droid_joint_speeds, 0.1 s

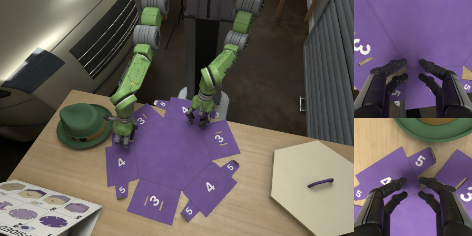R joints -3 38 20 33 141 96 -29, 698 -206 42, 19 -16 -97, -98 -8 -17, 24, tips 18 -20 147, 18 20 147, -18 19 147, -18 -21 147. L joints -12 -8 38 78 148 115 -115, 520 76 37, 20 -16 -97, -1 -99 16, 24, tips 18 20 146, 18 -20 147, -18 -18 146, -18 20 147. Torso joints 750. Base. Camera 1042 181 868, -52 -20 -83, -27 96 -6

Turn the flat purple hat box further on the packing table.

[-0.10, -0.44, 0.41, 0.24, -0.06, 0.26, -0.71, 0.81, 0.000, 0.000, 0.000, 0.000, 0.000, 0.000, 0.000, 0.000, 0.000, 0.000, 0.000, 0.000, 0.43, -0.46, 0.30, 0.23, -0.01, 0.57, -0.66, 0.81, 0.000, 0.000, 0.000, 0.000, 0.000, 0.000, 0.000, 0.000, 0.000, 0.000, 0.000, 0.000, 0.001, 0.000, 0.000, 0.00]
